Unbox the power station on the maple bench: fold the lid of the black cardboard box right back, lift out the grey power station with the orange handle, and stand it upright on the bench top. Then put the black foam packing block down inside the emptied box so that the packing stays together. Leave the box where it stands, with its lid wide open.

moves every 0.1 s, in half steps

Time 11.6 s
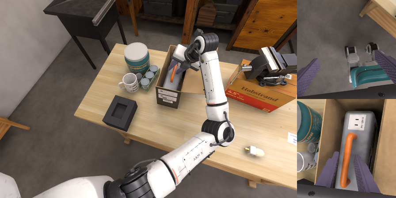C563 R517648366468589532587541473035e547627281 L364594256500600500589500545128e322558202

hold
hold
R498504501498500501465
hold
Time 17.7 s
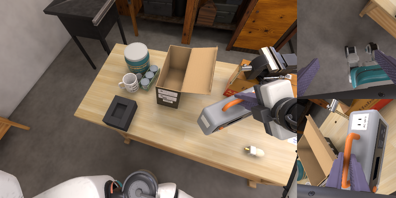C563 R565616306498580560531557424014e556610211 L364594256500600500589500545128e322558202

R495578497e494580493
R496580499e489584499
R496578499e484574494
R496566499e481560491
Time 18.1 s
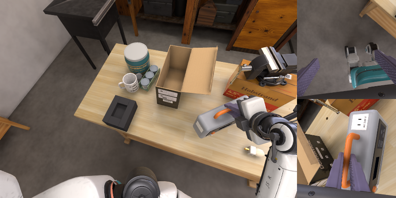C563 R565637307498580560532557424014e553629210 L364594256500600500589500545128e322558202

R495554497e483558498
R495530495e488550509
R495512495e492540517
R497502495502500499500e493536519
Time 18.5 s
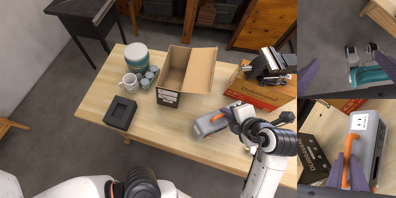C563 R565647307497580560531557424014e550641211 L364594256500600500589500545128e322558202

R497498497e495528518
R497492497e495522514
R497488495e497514511
R497488495e499506504
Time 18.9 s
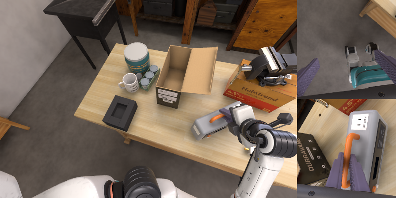C563 R565649307497580560531558425014e548646214 L364594256500600500589500545128e322558202

hold
hold
hold
R496502499499500498519
Re499506504
